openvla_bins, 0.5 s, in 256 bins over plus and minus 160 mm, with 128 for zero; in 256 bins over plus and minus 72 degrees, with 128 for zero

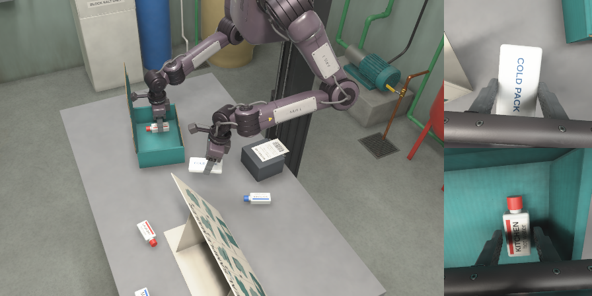R -245 -92 1631, -3 71 70, -21 -69 69, 45. L -47 52 1362, -29 67 68, 4 -70 71, 58. Base. Camera 1118, 3 -71 -70

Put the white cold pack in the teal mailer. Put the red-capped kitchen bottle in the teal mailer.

185 76 90 124 105 113 125 61 74 177 128 121 120 120 128 128 128
